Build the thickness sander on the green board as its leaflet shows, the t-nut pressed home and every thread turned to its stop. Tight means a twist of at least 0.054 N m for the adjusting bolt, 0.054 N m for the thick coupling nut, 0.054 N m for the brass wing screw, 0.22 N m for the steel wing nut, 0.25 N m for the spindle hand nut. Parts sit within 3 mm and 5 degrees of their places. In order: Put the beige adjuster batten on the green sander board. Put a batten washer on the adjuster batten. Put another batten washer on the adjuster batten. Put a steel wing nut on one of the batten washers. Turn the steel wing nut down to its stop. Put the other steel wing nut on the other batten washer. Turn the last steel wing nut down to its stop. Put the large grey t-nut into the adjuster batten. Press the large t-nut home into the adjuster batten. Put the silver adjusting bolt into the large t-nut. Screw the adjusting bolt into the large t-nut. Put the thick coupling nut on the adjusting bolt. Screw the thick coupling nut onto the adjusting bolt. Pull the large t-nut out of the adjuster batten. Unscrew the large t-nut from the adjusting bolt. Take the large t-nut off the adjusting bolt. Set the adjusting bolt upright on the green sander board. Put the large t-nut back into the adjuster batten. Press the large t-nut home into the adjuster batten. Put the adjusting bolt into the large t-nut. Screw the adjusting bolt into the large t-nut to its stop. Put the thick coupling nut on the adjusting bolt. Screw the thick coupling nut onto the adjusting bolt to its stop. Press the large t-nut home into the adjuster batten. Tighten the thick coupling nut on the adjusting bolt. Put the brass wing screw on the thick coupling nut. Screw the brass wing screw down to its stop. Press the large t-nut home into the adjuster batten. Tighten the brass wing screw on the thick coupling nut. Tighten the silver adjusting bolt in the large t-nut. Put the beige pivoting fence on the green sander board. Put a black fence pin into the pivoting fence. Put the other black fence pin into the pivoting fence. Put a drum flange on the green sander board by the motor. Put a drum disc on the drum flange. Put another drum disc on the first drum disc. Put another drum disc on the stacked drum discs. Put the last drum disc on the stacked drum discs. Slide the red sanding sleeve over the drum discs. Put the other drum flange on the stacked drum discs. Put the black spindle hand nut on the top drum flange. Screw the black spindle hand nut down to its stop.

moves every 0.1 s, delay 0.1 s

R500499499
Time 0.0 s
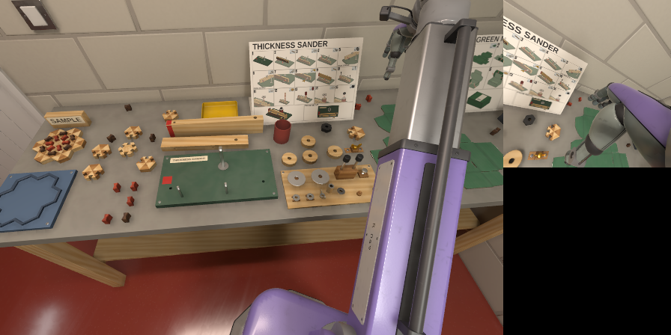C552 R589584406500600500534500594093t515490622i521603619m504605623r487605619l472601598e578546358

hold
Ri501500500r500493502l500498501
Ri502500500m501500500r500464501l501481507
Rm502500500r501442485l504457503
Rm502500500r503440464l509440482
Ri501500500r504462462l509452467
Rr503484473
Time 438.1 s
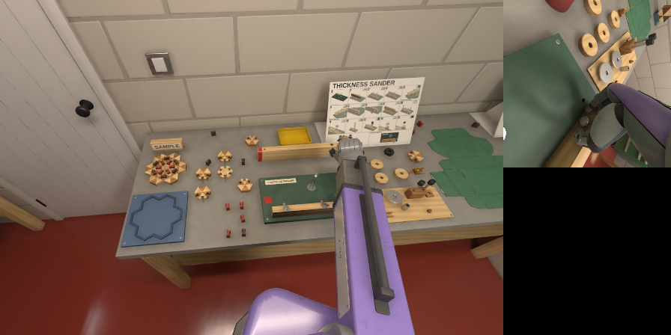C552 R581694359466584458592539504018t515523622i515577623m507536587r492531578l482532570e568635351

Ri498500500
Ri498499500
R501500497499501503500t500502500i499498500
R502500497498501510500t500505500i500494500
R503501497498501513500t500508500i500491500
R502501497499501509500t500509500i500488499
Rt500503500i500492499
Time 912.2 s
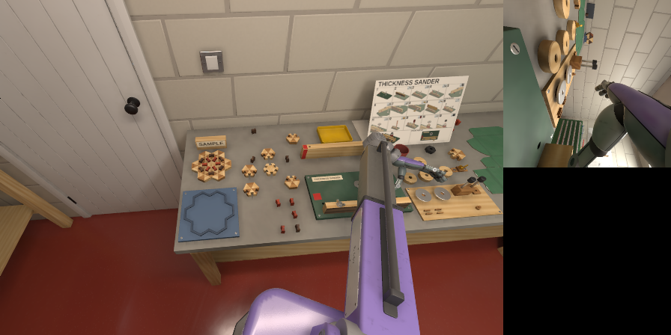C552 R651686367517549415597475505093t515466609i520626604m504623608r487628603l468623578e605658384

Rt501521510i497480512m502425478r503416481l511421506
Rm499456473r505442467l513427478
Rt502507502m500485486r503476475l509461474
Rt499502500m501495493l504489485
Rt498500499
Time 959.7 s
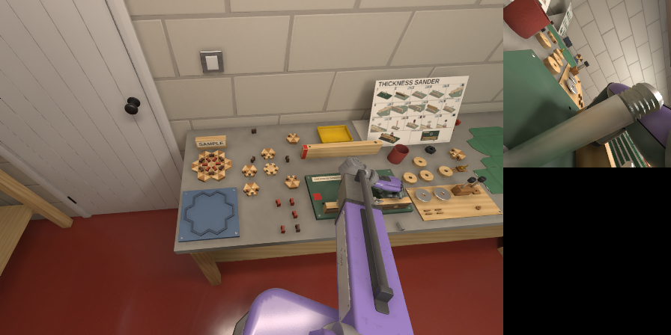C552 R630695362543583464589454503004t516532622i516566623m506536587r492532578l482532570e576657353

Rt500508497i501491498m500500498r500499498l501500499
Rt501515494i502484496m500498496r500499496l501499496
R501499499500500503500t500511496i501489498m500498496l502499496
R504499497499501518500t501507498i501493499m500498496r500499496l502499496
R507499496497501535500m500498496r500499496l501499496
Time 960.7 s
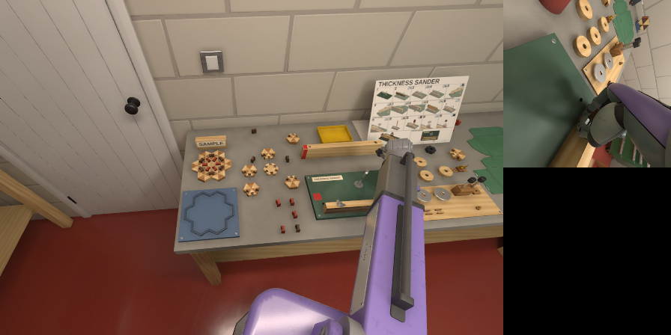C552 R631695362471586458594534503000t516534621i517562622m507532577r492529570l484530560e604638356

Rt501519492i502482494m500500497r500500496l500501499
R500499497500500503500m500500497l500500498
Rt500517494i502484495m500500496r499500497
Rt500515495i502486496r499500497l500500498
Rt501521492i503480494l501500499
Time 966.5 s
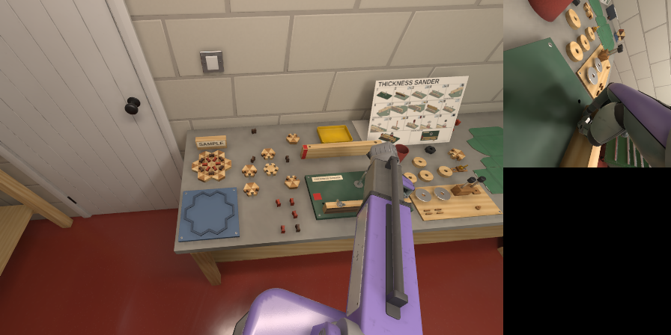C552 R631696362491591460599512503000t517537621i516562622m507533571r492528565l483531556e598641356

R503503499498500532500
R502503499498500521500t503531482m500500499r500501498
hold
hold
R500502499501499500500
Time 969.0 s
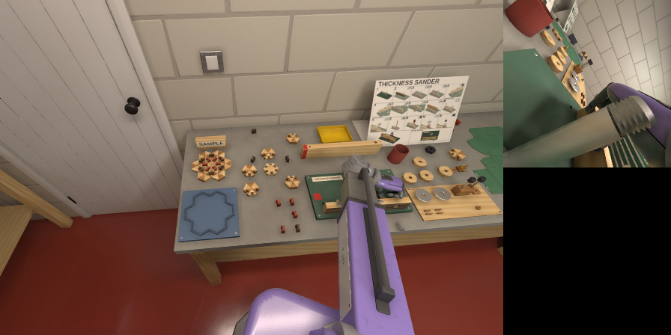C552 R630695362538585464592461503016t515525622i515577623m507534580r492530574l482531566e578654353

R499499497501501494500t500508500i500491500
R499499497501501494500t499510500i500488500r500501502
R499500498t500509500i500489499
R500500498500500499500t500503500i500489499
Rt500499500i500498500
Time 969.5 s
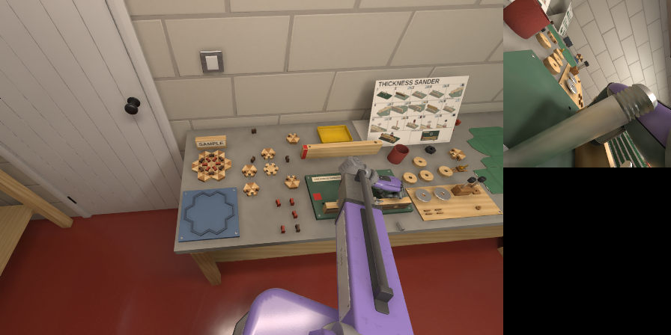C552 R630695362543583464589455503002t516534622i516566623m507536587r492532578l482532571e576656352

Rt501513494i502487497m500499497r500499497l501500498
R501499498500500501500t503527486i504474491m500498496r500499496l501499496
Rt504530484i505470488m500498496r500499496
Rt503524488i504475491m500498496r500499496l502499496
Rt503527486i505472489m500498496r500499496l502500496
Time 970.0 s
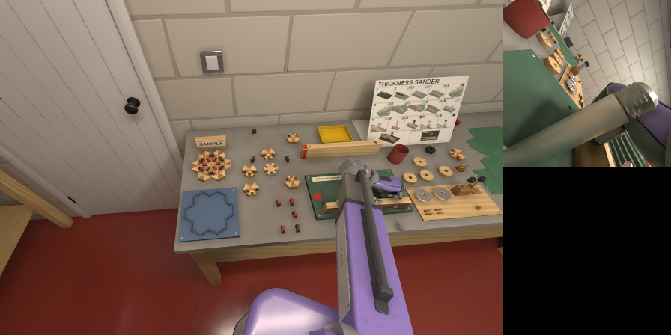C552 R630695362543583464589455503000t516536621i516562622m507534583r492531575l482531567e576656352

Rt503530483i506469487m500498496r500499496l502500496
Rt503532482i506467486m500499496r500499496l501499496
Rm500499496r500499496l500499496
Ri506467485m500499496r500499496l500499496
Rm500499496r500499496
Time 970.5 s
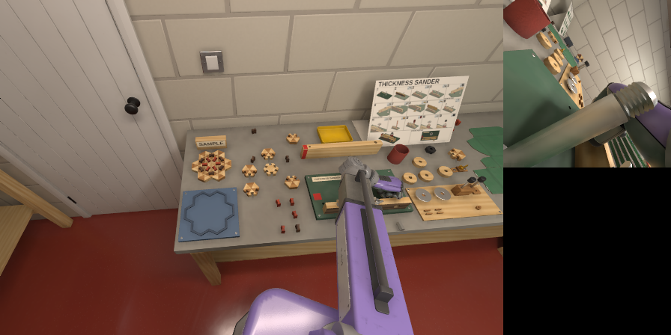C552 R630695362543583464589455503000t516537621i516562622m507532577r492529569l483530560e576656352

R500500499m500500496r500500496l500501498
R500501500500501499500
R501502500m500500497r500500497
R502502500t503525487i504474490m500500497r500500496l501500499
R503503499500499502500t503518491i502482494
R503503499500499506500t504522489i503478492m500501498
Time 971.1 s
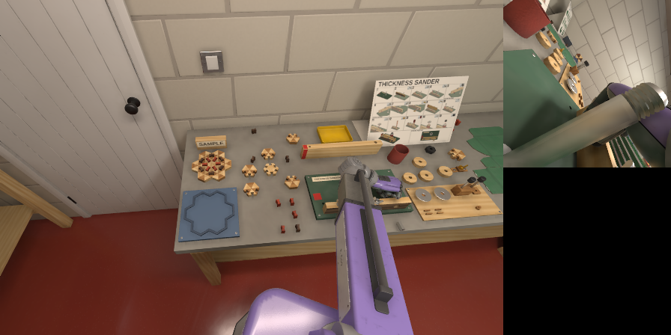C552 R630695362543582464589454502000t515536621i516562622m507532571r492529565l483531556e576657353

R504502499499500517500t505525487i505474490l500500501
R505501499498500528500t505528486i506470488
R506501499497500534500t505530483i506466485
R506502499497500535500
R505502499497500536500
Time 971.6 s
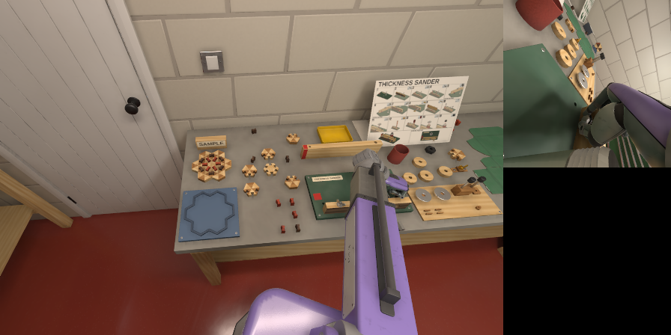C552 R630696362515591462599485504000t515537620i516562622m507533570r492529563l483531556e587647354

R505503499497500537500i506466485
R505503499498500536500
R504503499498500534500
R502502499499500523500
R501502499
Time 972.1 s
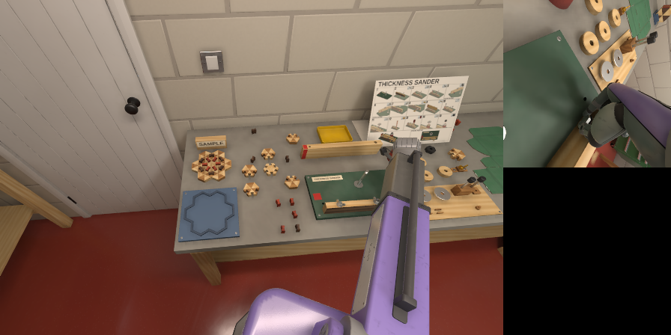C552 R630696362462582458590543503000t516537620i516562622m507533570r492528563l483531556e613637358

hold
hold
R500502499500499500500
R501500498
R502499498500500500500
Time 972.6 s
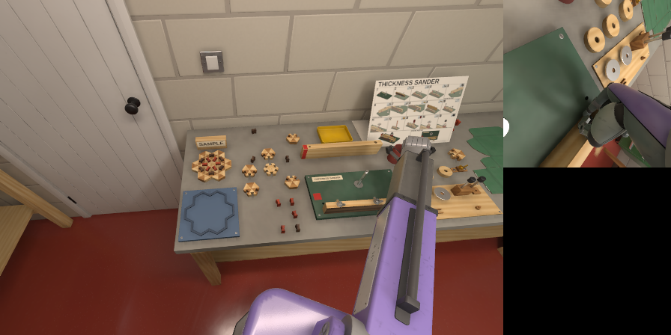C552 R631695362456579457587550503000t516537620i516562622m507533570r493528561l483531556e616637358

R503498498
R502498497
hold
hold
Rt503523489i505474490r499500500
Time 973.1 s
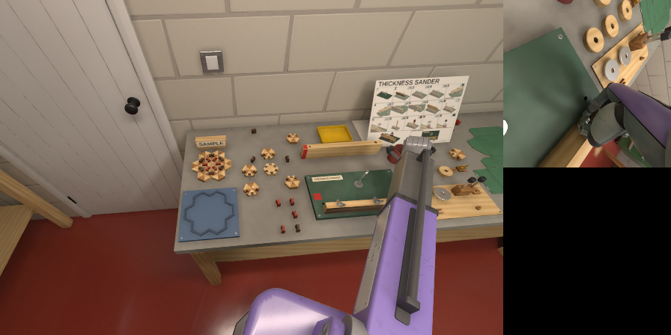C552 R631695362456579457587550503000t516537620i516562622m507533570r493528562l483531556e616637358

R501498498500500497500t501508497i501491498r499500500
R499498498501500483500t500499500i500501500r501500500l501500500
R496497498502500468500r501500500l501500500
R493497498503500458500t500501499i500502500l501500500
R492498498504500456500t500501499r499500500l499500500
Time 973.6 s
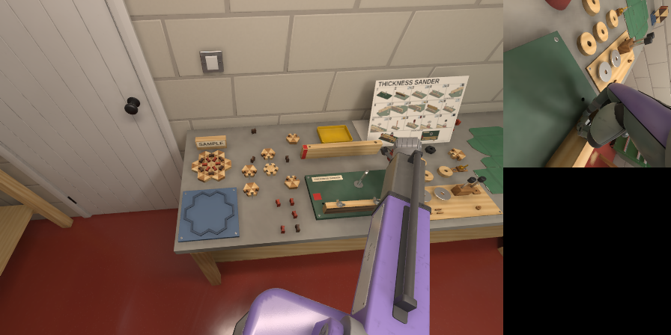C552 R631695362473587458595530503000t516534621i516563622m507533570r493528563l483531556e606638356

R492500498504499454500t500499499i500503500l499500500
R493501498504499456500t499493500i499508500m500500504r499500503l500500504
R495500499503499471500t499490501i499511501m500501507r499501509l501500505
Ri498512501m500502512r499501507l500501507
R500499499500500497500t499497501i498510500m500502507r499501505l500501509
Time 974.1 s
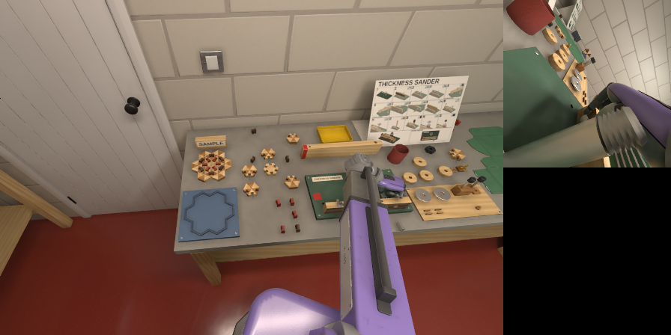C552 R630695362536586464593463503008t516528621i516570622m507533573r492528567l482531559e579653352

Rm500502506r499502506
Rl500501504
R500500498500500498500t500503500i500496500m499502506r500502505l500501505
R499500498500500495500t500507500i500491500
R499500498501501494500t500509500i500488500
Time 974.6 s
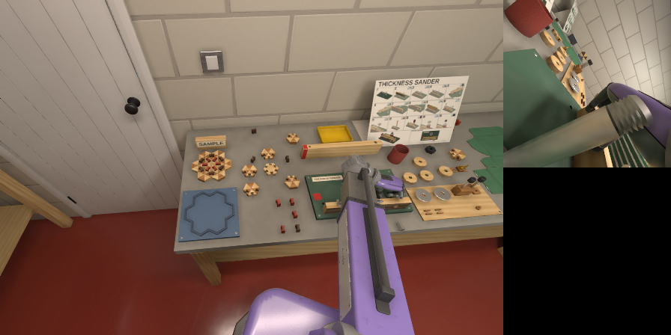C552 R630695362539585464591460503016t515525622i515577623m507535583r491531576l482532568e578655353

Rt500510500i500490499
Rt500503500i500490499
R501499498500500500500t500498500
Rt501511495i501489498m500499498r500499497l501500499
R500499498500500501500t503526487i504476492m501498496r500499496l502499496
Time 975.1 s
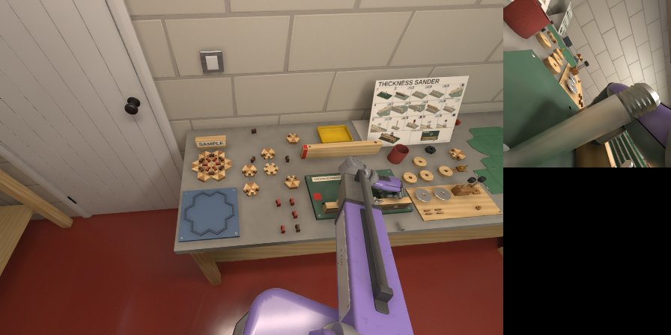C552 R630695362543583464589455503002t515533622i516565623m506537587r491532579l482532571e576657352

Rt504535480i506466485m501498496r500499496
Rt504532482m500498496r500499496l502499496
Rt503526488i504474491m500498496r500499496l502499496
Ri504474490m500498496r500499496l501499496
Rt504529485i506471488m500499496r500499496l501499496
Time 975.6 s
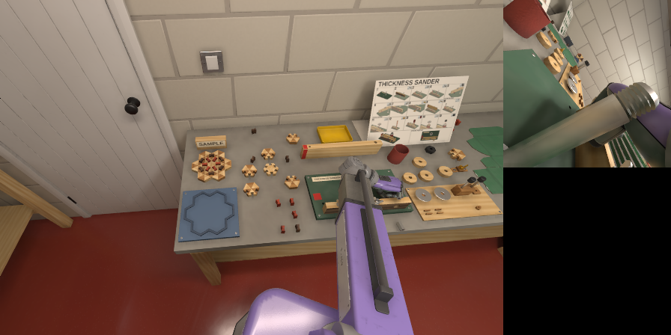C552 R630695362543583464589455503000t516536620i516562622m506534581r492530574l483531565e576656352

Rt505532481i507467485m500499496r500499496l501500497
Rm500499496r500499496l501500497
Rm500499496r500499496
R500500499t504532482m500499496r500499496l500500498
R501500499500500499500
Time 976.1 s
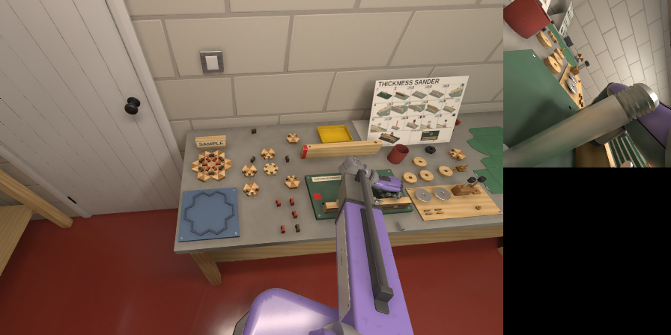C552 R630695362543583464589455503000t516537620i516562622m507532574r492529568l484530559e576656352

R501501499m500500497r500500496l500501499
R502502499t504529485i505470488l500501499
R502503500500500502500t505530483i506469486m500501498
R503504499500500506500t505532482i506467485m500501498r500501497
R504503499499500517500t505531482
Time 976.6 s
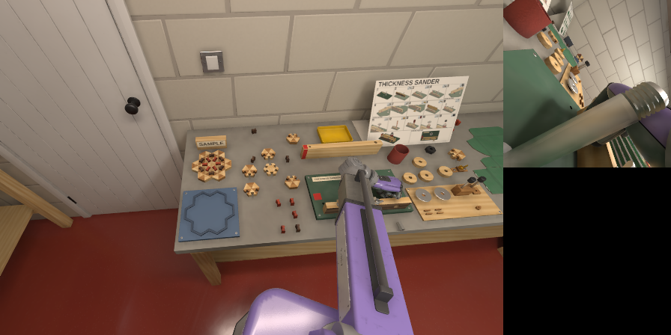C552 R630696362542583464590456503000t515537620i516562622m507532571r492528565l483531556e577657353

R505501499498500527500
R506501499497500534500
R506502499497500536500
R506502499497500536500
R505503499497500536500
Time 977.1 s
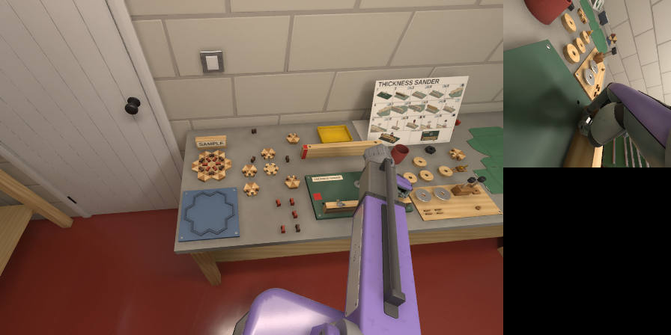C552 R630696362498592460600503503000t515537620i516562622m507533570r492529564l483531556e591644355

R505503499498500536500
R504503499498500534500t505530484i506466485
R503503499499500523500
hold
hold
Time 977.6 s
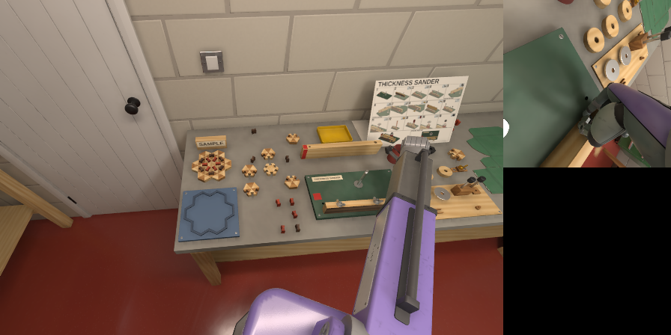C552 R631695363456579458587550502000t516537620i516562622m507533570r493528561l483531556e616637359

hold
R500502499500499501500
R501501498500499500500
R502499498
R502498498
R502499497
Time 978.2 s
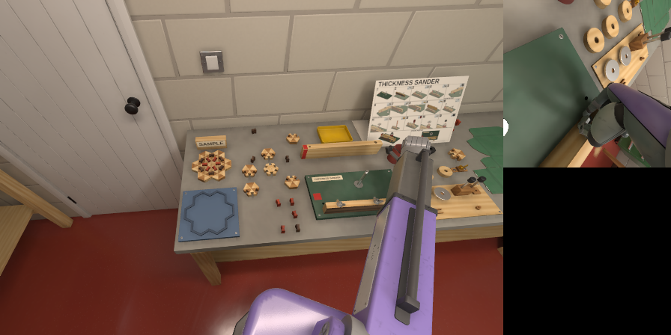C552 R631695362457579457587549503000t516537620i516562622m507533570r493529562l483531556e616637358

hold
R501499497
hold
hold
R501499498
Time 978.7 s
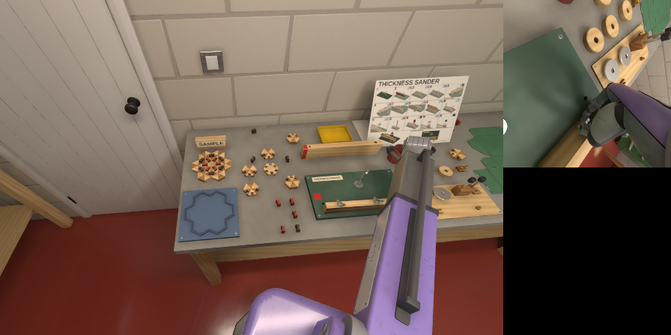C552 R631695362456579457587550503000t517536621i516562622m507533570r493529562l483531557e617637358

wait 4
R501499498500500499500t501517493i502482494
R500499498500500496500t500501500i500501500l501500500
R498498499501500483500t500499500l500500499
R495497498503500469500l499500500
R493497498504500459500t500501499i500501500l500500501
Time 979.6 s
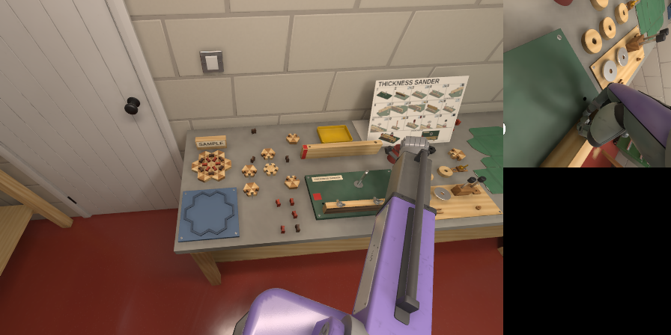C552 R631695362463583458591542503000t517534622i516563622m507533570r493529563l482531556e612637357

R492499499504500456500t500500499i500501500l501500501
R492500499504500455500t500496499i500505500m500500501r500500501l501500501
R493501499504500457500t499490500i499509500m500502505r500499505l501500506
R495501499502499471500t499491501i499511501m500501510r499501510l501499507
R498500500501499487500t499495501i498510500m500502512r499501507l500501507
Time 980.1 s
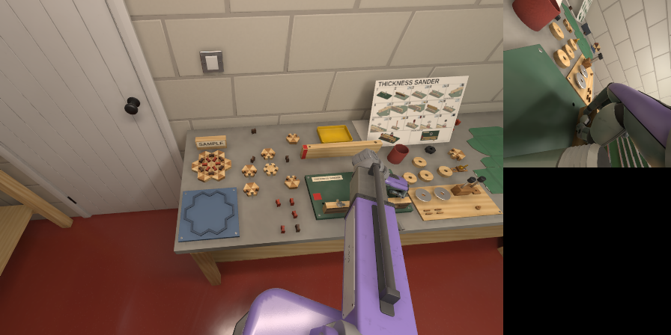C552 R630695362528589463596471503006t516530621i517568622m507533571r493529565l482530558e582650353

Ri498505500m500501507r499501504l500501504
Ri499502500m500502505r500501503l500501503
Rm499501503r500501503
Rr500501503l500501502
Rm500501503r499501504l500502505
R500500498500501497500t500504500i500496500
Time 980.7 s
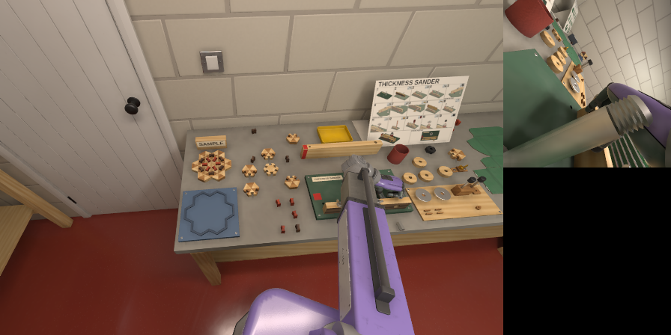C552 R630695362538585464592460503016t515524622i515576623m506535584r492531575l482531567e578654353

R499500498500501493500t500507501i500492500m500501502
Rt499510500i500489499
Rt499508500i500488499
R500499499501500500500t500504500i500494500
Rt499500500i501494499
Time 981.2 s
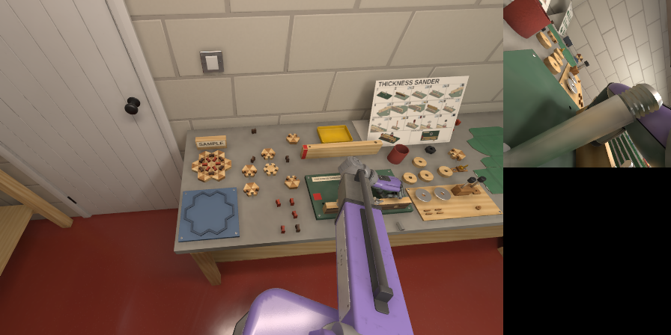C552 R630695362543583464589455503002t515534622i515566623m506536587r491532579l482533570e576657353

Rt501506497m500500499r500499498l501500500
R501500499500500501500t501513494i501488497m500498496r501499496l501499497
Rt501510496i501493498l502499496
R501499499500500503500m500498496r500499496l502499496
R503500498498500516500t501507498i501493499m500498496r500499496l502499496
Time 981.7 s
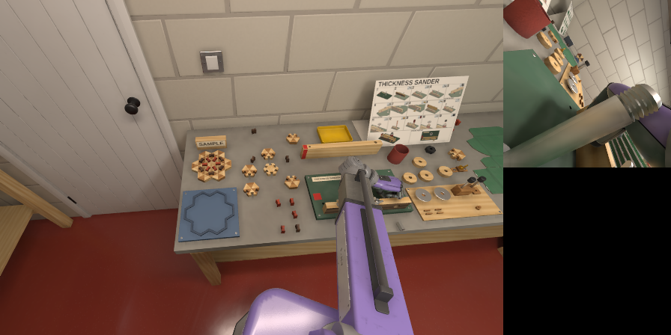C552 R630695362542583464590456503000t515536621i516564622m506535583r492531575l483532567e576657353

R507500498497500533500m500498496r500499496l501499496
R508500498496500544500t501508497i501491498m500499496r500499496l501499496
R508501499496500548500t500510496i501488497m501499496r500499496l500499496
R508501499496500550500t501513495i502487497m501499496r500499496l500500497
R507501499497500548500t501515494i502485496m500499496r500499496
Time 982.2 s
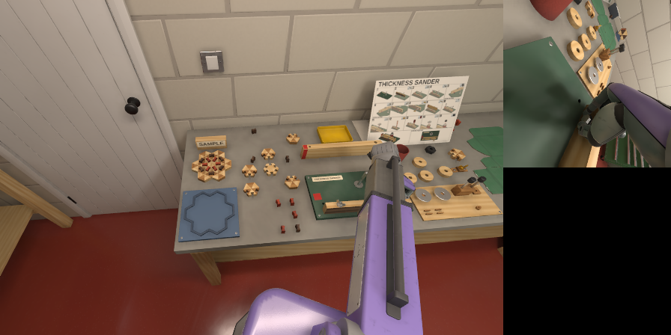C552 R631696362487590459599516504000t516536621i516563622m507533577r492529570l484530560e596642355

R505500499498500533500t502518493i503483495m500499496r500499496l500501498
Rt502520491i503481494m500500496r500500496
hold
Rt502521491i502480493m500500497r499501499
Rt502520491m500500498r499501499
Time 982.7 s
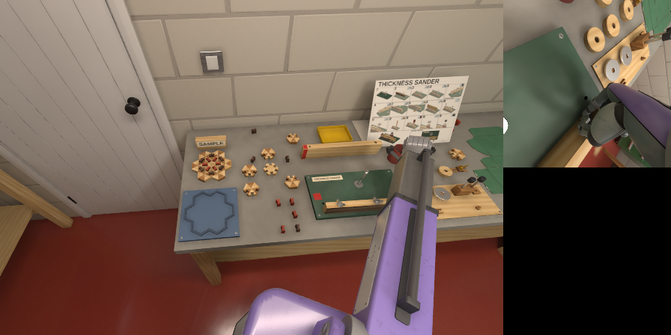C552 R631695362455578457586551503000t516536621i517562622m507532572r492528564l483531557e617637358

Rt501512496i501489497m500500499r500501499
R500500499500500500500t500501499i501499500m500500501r500500501
R500499499501500492500t500499500i501501501r500500501
R497498499502500476500
R494497498503500463500i501501500
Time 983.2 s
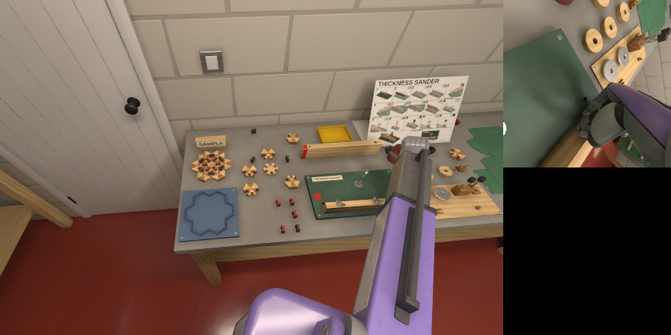C552 R631695362462582458590544503000t516534621i517564623m507532571r493528565l483531557e615637358

R492498498504500457500t500500499
R493499498504500455500t500497499i500505500
R493500499504500454500t499490500i499509500m500501507r500500503l500499504
R493501500503499462500t499489501i498511500m500502509r499502507l499500509
R496501500502499478500t499493501i498507499m499502509r499502507l499500506
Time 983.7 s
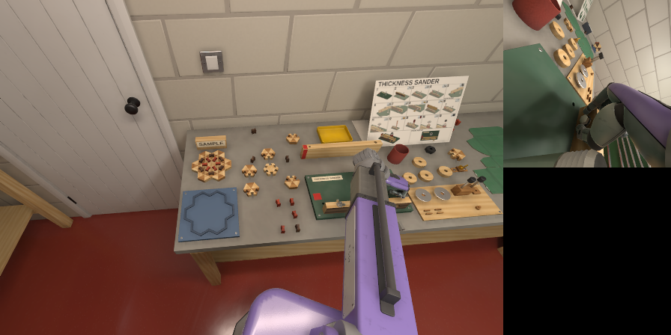C552 R630695362527589463596472503008t516528621i517571623m507532575r493528567l483530559e584648353

Rt500498501i499501500m499503508r499501505l500501504
Rm499502506r500501503l500501502
Rm500501503r500501503l500501502
Rt500502500i499500500m500501503r500502504l500501506
R500499499500500497500t500505500i500497500l500501505
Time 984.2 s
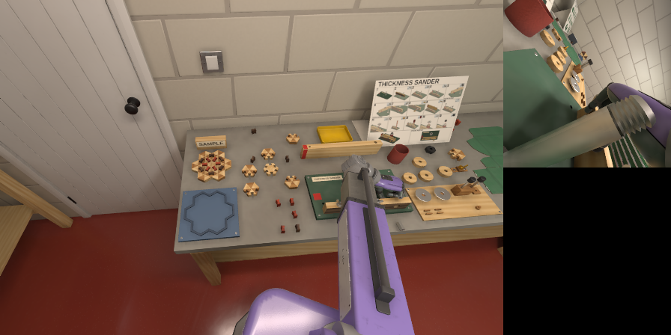C552 R630695362538585464592460503016t515524622i516574623m506535585r492530575l482531566e578654353

R499500499501500493500t500508500i500494500
Rt500511500i500491499
Rt500504500i501489499
Rt500504500i500496500
Rt500502499i500501500
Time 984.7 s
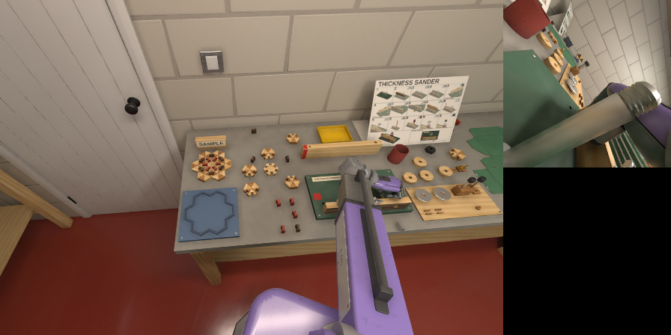C552 R630695362543583464589455503003t515533622i516565623m506536587r492531578l482532570e576657353

R500499499t501512495i501492498m500499497r500499497l501500498
Rt502520491i502482495m500498496r500499496l501499496
Rt502521490i503478493m500498496r500499496l502499496
R501499499499500503500t502519492i503478494m500498496r500499496l502499496
R504499498498501517500m500498496r500499496l502500496
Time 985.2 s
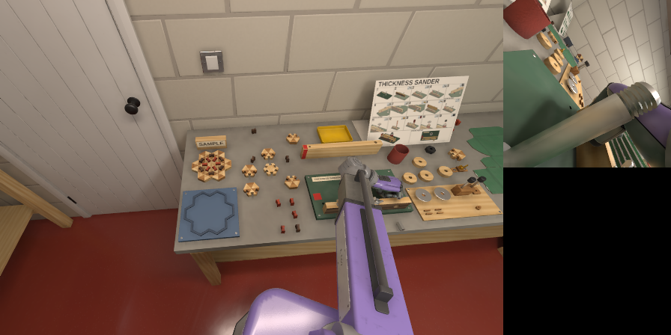C552 R630695362543583464589455503000t515537620i515564622m506534583r492530574l483531566e576657353

R507500498497501533500m500499496r500499496l501499496
R508500498497500544500t503520491i504478493m501499496r500499496l501499496
R508501498496500549500m501499496r500499496l500500497
R508501498496500549500m500499496r500499496
R508502499497500548500t502520492m500499496r500499496l500500498
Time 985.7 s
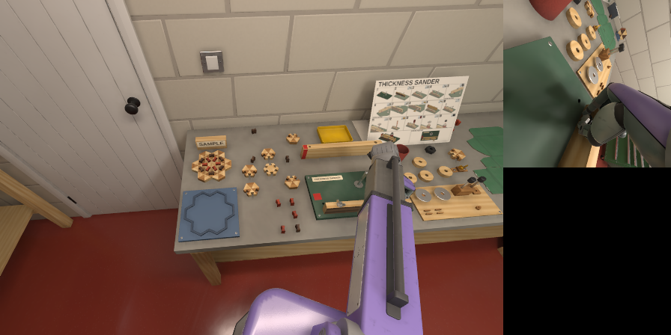C552 R631696362487590459599516503000t516537621i517563622m507532577r492529569l484530560e595641355

R505501499499500533500m500499496r500500496l500500498
hold
R500501499500500504500t501522491m500500497r499501498
hold
hold
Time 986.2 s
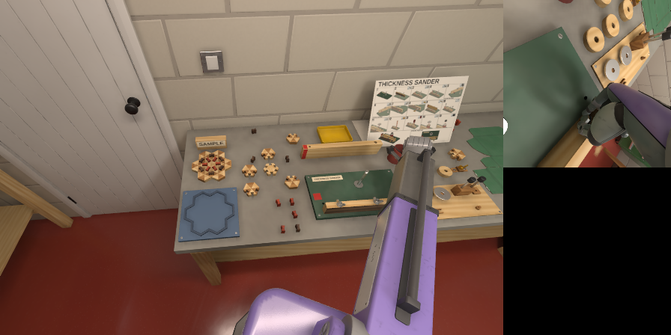C552 R631695362455578457586551503000t516536621i517563622m507531572r492528564l483530557e617637358

R500501499500500500500t501512495i501488497
R500500499500500496500t500501500i500499500m500500501r500500501
R498499499501500483500t500499500i500501500r501500500
R496498499503500468500r500500499
R493497499504499459500t500500499i500501500r500500499
R492498499504499455500i500501500
